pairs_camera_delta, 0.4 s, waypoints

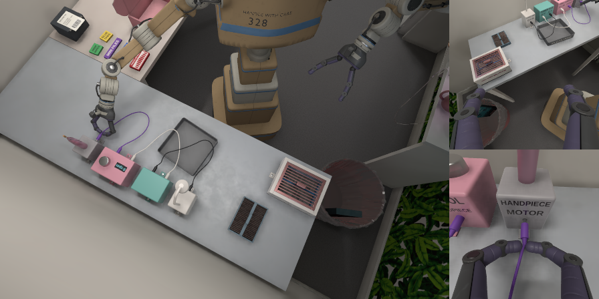R -557 -68 1098, -36 81 46, -89 -45 10, 4, tips 0 -11 129, 0 10 129. L 369 -237 874, -50 64 58, -62 -73 27, 126, tips 0 75 146, 0 -74 147. Base. Camera 1087, 2 -26 -97

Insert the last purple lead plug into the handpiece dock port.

R: position x=-2 y=+4 z=-2 grip=-4 thumb thumb_x=+0 thumb_y=+4 thumb_z=-1 index index_x=+0 index_y=-6 index_z=-2 | L: position x=+0 y=+0 z=+0 rotation rx=+0.0 ry=-0.1 rz=+0.0 | base forward=+0 left=+0 turn_left=+0.0
